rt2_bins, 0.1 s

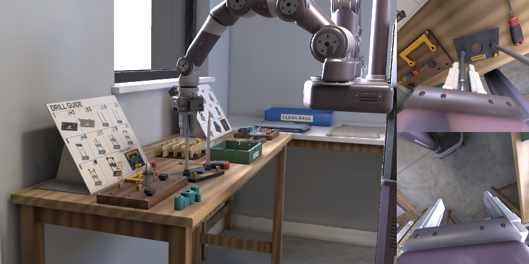R 51 -462 306, 0 0 -100, 96 -27 0, 94. L 522 112 158, 0 0 -100, -67 -75 0, 22. Base. Camera -83 1644 407, 34 -93 -15, -94 -35 2

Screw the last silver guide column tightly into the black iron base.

0 128 128 128 128 128 128 0 128 128 128 127 128 137 254 128 128 128
